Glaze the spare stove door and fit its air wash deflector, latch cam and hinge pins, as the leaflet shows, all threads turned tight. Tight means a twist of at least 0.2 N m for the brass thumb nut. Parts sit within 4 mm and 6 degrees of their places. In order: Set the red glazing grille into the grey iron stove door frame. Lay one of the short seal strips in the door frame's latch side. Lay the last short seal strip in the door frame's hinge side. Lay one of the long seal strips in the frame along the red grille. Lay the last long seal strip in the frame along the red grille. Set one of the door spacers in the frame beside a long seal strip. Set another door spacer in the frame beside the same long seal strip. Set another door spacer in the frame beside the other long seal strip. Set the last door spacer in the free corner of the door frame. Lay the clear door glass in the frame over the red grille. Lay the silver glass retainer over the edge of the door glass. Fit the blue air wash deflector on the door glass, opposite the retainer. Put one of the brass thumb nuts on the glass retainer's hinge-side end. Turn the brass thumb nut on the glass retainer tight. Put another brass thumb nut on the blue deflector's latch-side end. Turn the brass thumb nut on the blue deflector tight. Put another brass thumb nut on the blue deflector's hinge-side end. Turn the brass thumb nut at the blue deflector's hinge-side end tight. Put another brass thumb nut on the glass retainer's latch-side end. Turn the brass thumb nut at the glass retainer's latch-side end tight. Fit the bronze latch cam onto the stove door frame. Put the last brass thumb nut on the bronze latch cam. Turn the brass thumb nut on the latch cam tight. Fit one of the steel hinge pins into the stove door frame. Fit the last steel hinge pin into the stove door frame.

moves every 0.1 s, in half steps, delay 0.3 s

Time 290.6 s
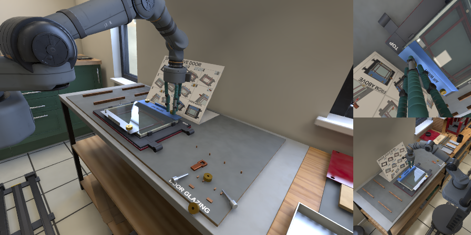C525 R501579439500600500446500416032e471479395

R500500502500388500500
R500500502500390500500
R500500500500390500500
R500500500500388500500
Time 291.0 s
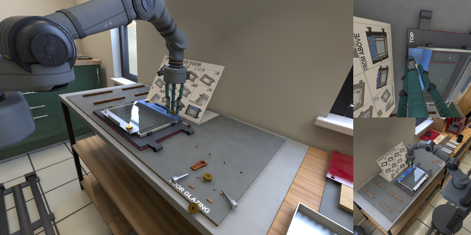C525 R501579439500600500526500403033e471479395

R500500500500388500500
R500500500500388500500e501508494
R500502500500388500500
R500502498500388500500
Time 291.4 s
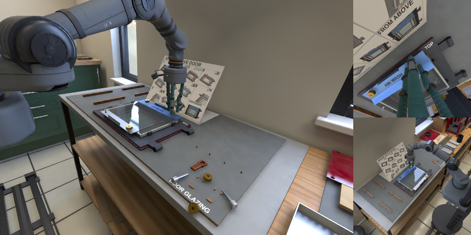C525 R501579439500600500589500454032e471479395

R500500500500390500500
R500500500498390500500
R500500500498388500500
R500500500500388500500
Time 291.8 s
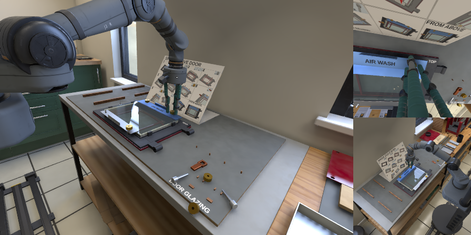C525 R501579439500600501594500534032e472480394

R500500500500390500500
R500500500500390500500
R500500502500388500500
R500500500500396500500
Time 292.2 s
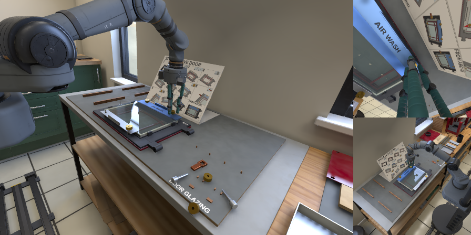C525 R501579439500600500538500592032e472480394

R500500500500434500500
R500500500500476500500
hold
hold
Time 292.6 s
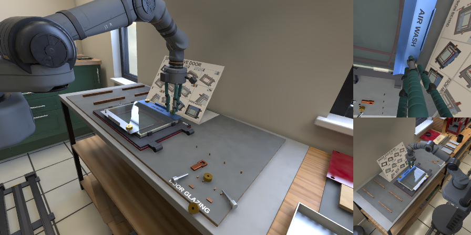C525 R501579439499600500463500593032e472480395

R500500500500546498484e497504494
R500500498500592498500
R500500498500610500500
R500502500500612500500
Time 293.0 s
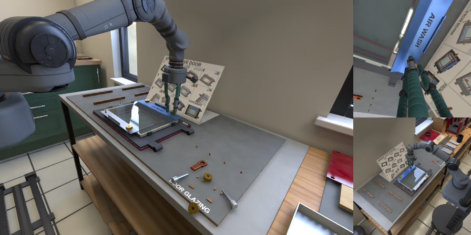C525 R501579439500600500463500593032e472481395

R500502500500612500500
R500502500500612500500
R500502500500612500490
R498502500500612500500
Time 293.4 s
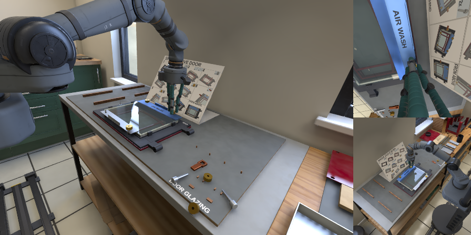C525 R501579439501600500542500591024e471480395

R498500500500612500500
R498500500500610500500e500504496
R498500500502610500500
R498500500502612500500
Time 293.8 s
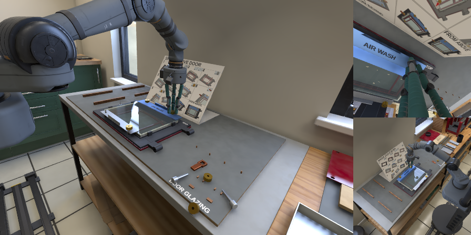C525 R501579439500600499595500530023e471480395

R498502500500612500500
R498502500500612500500
R500500500502612500500
R500500502502610500500
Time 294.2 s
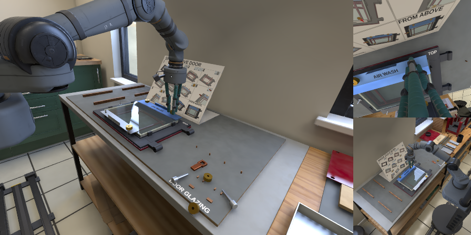C525 R501579439500600500587500451023e471480395

R500500502500610500500
R500500502500610500500e500502498
R500502502502612500500
R500502502502614500500
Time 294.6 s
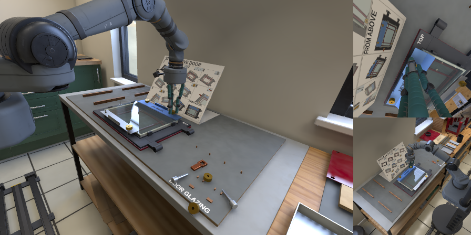C525 R501579439500600500522500402023e471480396

R500500502500612500500
R500500502500610500500
R500500500500610500500
R500500500500610500500
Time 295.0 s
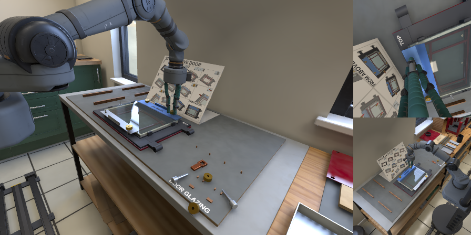C525 R501579439500600500442500418023e472479395

R500502500500612500500e500502496
R500502500500612500500
R500500500500610500500
R500500500500596500510
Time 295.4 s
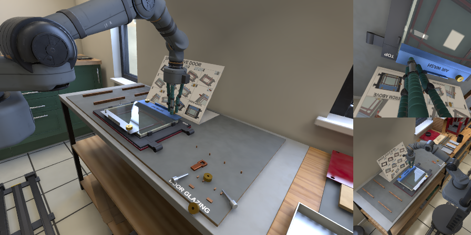C525 R501579439500600500401500487023e471479395

R500500500500520500509
R500500500500436500500
R502500500498394500500
R502500500500388500500
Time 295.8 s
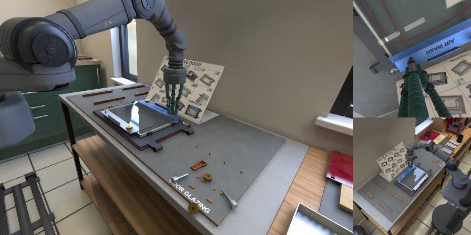C525 R501579439500600501416500555026e471478396

R500500500500390500500
R500500498500390500500
R500500500500388500500
R500502500500388500500e501508494
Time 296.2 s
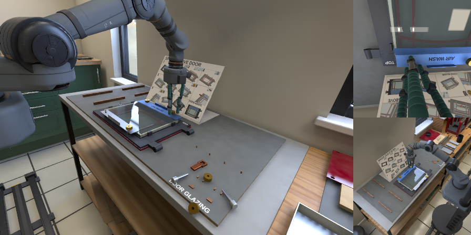C525 R501579439500600500401500483032e471479396

R500500500500388500500
R500500500500390500500
R500500502500390500500
R498500502500388500500
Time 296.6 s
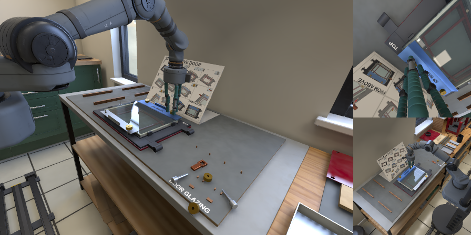C525 R501579439500600500446500416032e471480395

R500500500500388502500
R500500498500390502500
R500500500500388500500
R500500500500388500500
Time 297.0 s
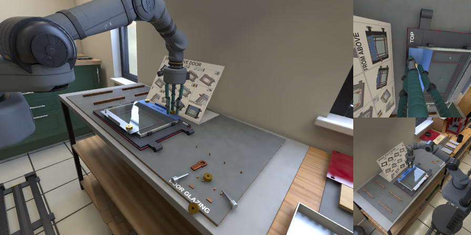C525 R501579439500600500526500403032e472480395

R500500500500388500500
R500500500500390500500
R500500500500388500500e500504496
R500500500500388500500
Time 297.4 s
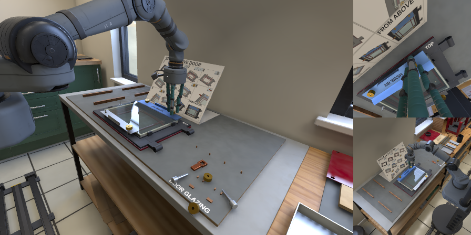C525 R501579439500600500589500454032e472480395

R500500500500390500500
R500500500500390500500
R500500500500388500500
R500500500500388500500
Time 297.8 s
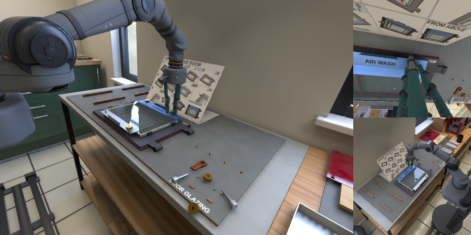C525 R501579439500600500594500534032e472480395

R500500500500388498500
R500500500500390498500
R500500500500388500500e502506496
R500500500498396500500
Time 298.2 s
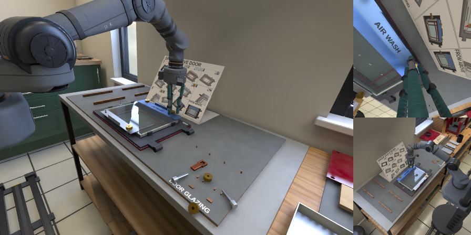C525 R501579439500600500538500592032e471480395

R502500500500436500500
R500502500500476500500
hold
hold
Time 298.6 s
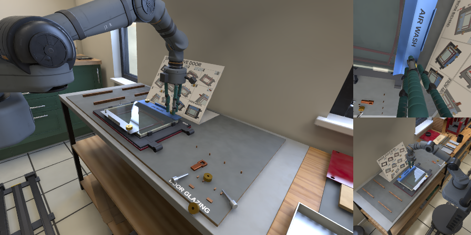C525 R501579439500600500463500593032e472481394

R500500500500546500484
R498500500500592500500
R498500500500612500500
R500500500500612500500
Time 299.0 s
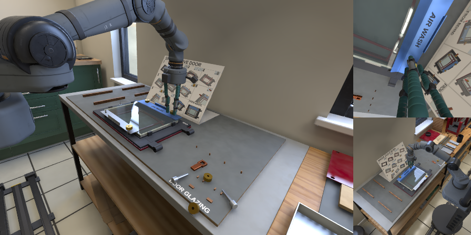C525 R501579439500600500462500593032e472481394

R498498500500612502500
R498498502500612500500e500506498
R498498502500612500500
R498498502502612500490
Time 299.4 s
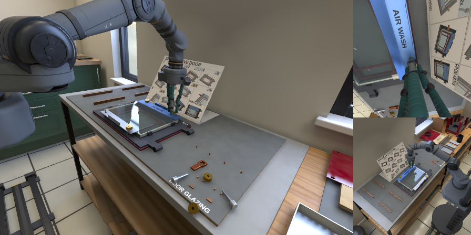C525 R501579439500600500541500591024e472480395

R498498502502612500500
R500498502502610500500
R500498502502610500500
R500498502502612500500
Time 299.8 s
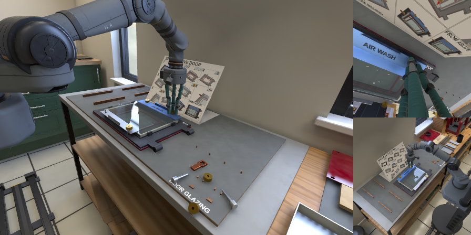C525 R501579439500600500595500530023e472481395

R500498502502612500500
R500498502502612500500
R500498502502612500500
R500498502500612500500e500502496
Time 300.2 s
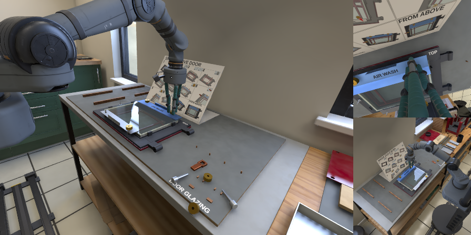C525 R501580439500600500587500451023e471480395

R500498500500612500500
R500498500502612500500
R500498500502612498500
R500498500500612498500
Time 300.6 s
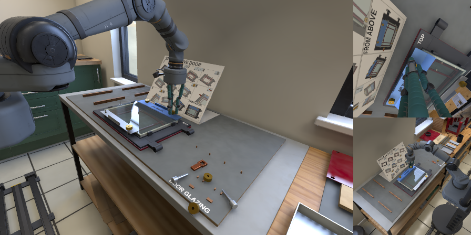C525 R501580439500600500522500403023e472480395

R500498500500612500500
R500498500500612500500
R500498500500610500500e500502498
R500498500500612500500
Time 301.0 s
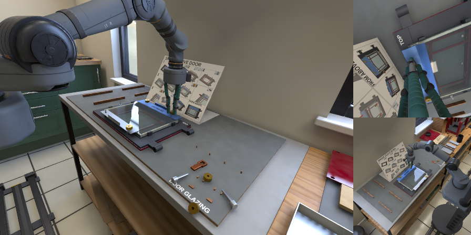C525 R501580439500600500443500418023e471479396

R500498500500612500500
R500498500500612500500
R498498500500610500500
R498498500500596500510
